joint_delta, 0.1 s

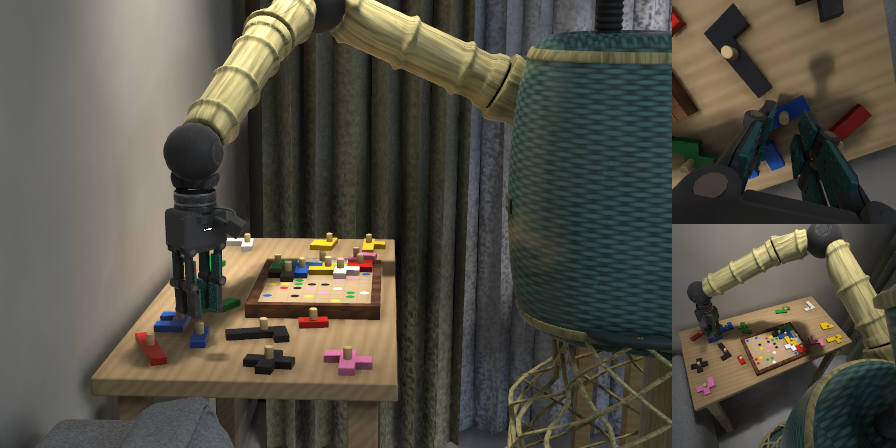R joints 117 0 56 90 -58 -60 -67, 694 213 64, 0 0 -100, 65 76 0, 28. Torso joints 497. Camera 407 1597 502, 5 -97 -22, -100 -5 0

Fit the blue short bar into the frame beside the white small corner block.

R495497495499497507501500
